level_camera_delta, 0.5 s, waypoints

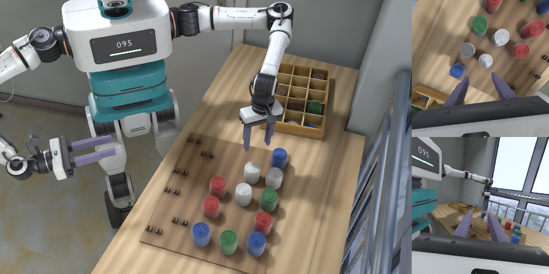R -291 894 800, 94 0 34, 34 0 -94, 44. L 172 1007 909, 0 100 0, -94 0 -35, 67. Base. Camera 1935, 0 73 68, 100 0 0

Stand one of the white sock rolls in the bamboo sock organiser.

R500500500 L488545458500509500500 B500500500
